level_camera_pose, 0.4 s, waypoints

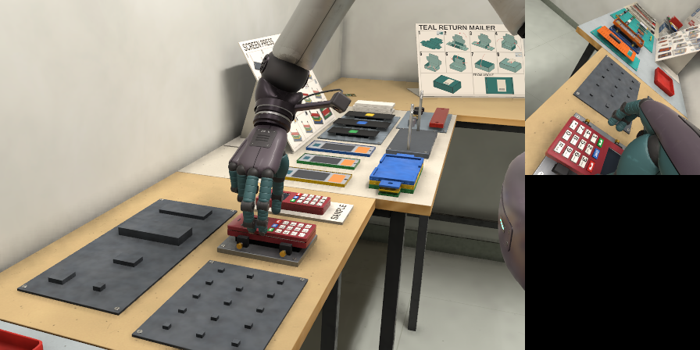R 10 333 805, 0 100 -1, -36 -1 -93, 68, tips 15 5 124, 24 88 125, 7 88 125, -10 40 63, -22 39 56. Base. Camera 385, 0 31 95, 100 -1 0
R503583451500600499464499407068t500500500i500500500m500500500r500500500l500500500 B500500500

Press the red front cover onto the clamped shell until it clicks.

R500584445500600499464499407068r500500502l500500503
